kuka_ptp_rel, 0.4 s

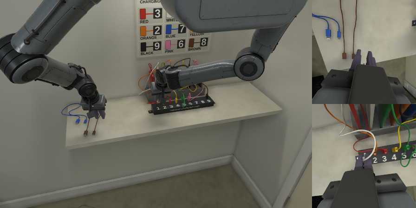R joints 5 -7 -52 65 37 -47 20, 425 46 870, 50 0 -86, -1 -100 -1, 7. L joints -6 52 -34 91 -30 -25 58, 350 341 867, 30 -18 -94, -33 -94 8, 20. Torso joints 747. Base. Camera -553 337 1514, 80 -23 -56, -27 -96 1

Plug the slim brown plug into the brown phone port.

R: GRIP(0.0)
L: PTP_REL {A1 9.60, A2 -5.14, A3 -0.81, A4 -10.05, A5 -18.43, A6 -9.39, A7 8.61}
